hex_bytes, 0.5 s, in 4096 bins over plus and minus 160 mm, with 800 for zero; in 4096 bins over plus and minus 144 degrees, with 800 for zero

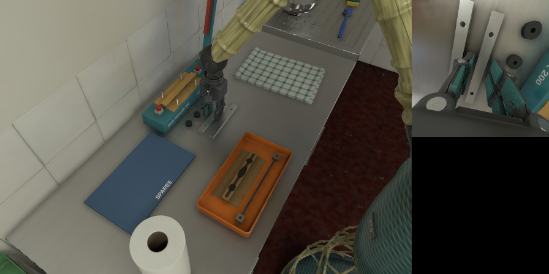R 21 803 758, 0 100 0, -85 1 52, 32. Base. Camera 832, -1 78 62, 100 1 0

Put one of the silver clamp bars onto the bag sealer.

8018018228007F9800E2F800800800
